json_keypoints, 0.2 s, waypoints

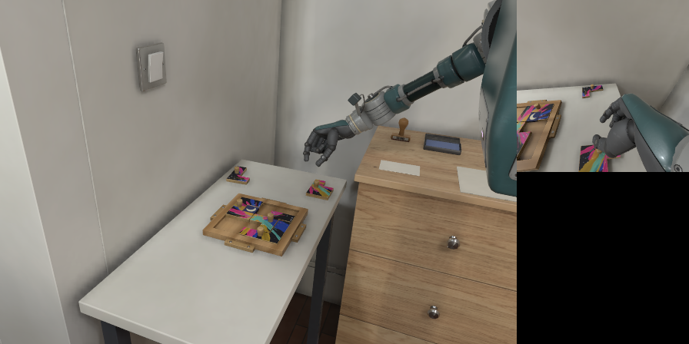R 435 -503 89, 23 55 -80, 93 -38 1, 14, tips 15 27 124, 15 68 125, 7 44 74, -10 40 66, -21 39 60. Base. Camera 167 529 550, 35 -83 -43, -92 -40 3
{"arm": {"points": [407.6, -568.4, 185.1, 419.5, -496.1, 88.6, 451.1, -509.0, 88.9], "thumb": [15.0, 26.6, 124.0], "index": [15.0, 67.6, 125.5], "middle": [6.6, 43.8, 73.7], "ring": [-10.0, 40.4, 66.0], "little": [-21.5, 39.3, 59.6]}, "base": [0.0, 0.0, 0.000]}

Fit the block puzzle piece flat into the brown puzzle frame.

{"arm": {"points": [410.9, -582.3, 181.3, 409.5, -512.0, 82.5, 443.1, -519.6, 82.6], "thumb": [14.9, 26.5, 123.9], "index": [15.4, 66.9, 125.4], "middle": [6.6, 43.9, 73.5], "ring": [-10.0, 40.4, 65.5], "little": [-21.3, 39.3, 59.4]}, "base": [0.0, 0.1, 0.000]}
